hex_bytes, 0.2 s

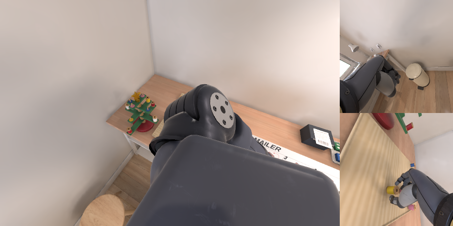R 141 747 438, 35 91 23, -55 0 83, 21, tips 15 22 124, 15 72 125, 6 43 74, -10 40 66, -21 39 60. L -405 667 -369, -25 97 -4, 96 26 10, 0, tips 21 -44 80, 18 -48 125, 6 -43 74, -10 -40 66, -22 -39 60. Base. Head -71 52. Camera 786, 0 79 61, 100 0 0

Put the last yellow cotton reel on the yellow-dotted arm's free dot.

8097FF80A800800800C7B800800800800800800800800800800800800800800800800800800800800800FFF800800800800800800800800800800800800800800800800800800800800
